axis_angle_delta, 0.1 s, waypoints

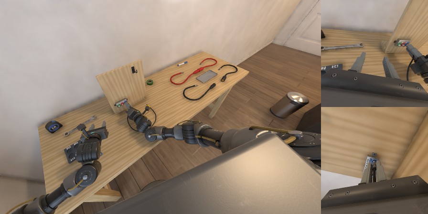R 684 0 935, 95 30 0, 15 -47 -87, 13. L 561 180 967, 91 -4 -42, -4 -100 0, 50. Base. Camera 121 -28 1534, 59 -23 -77, -36 -93 0

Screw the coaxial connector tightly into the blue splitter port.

right position: 0.0 0.0 0.0; rotation: -0.95 -0.31 -0.01 3.9; gripper: 2.3
left position: 0.0 0.0 0.0; rotation: -1.00 0.05 0.02 0.1
base: 0.0 0.0 0.0
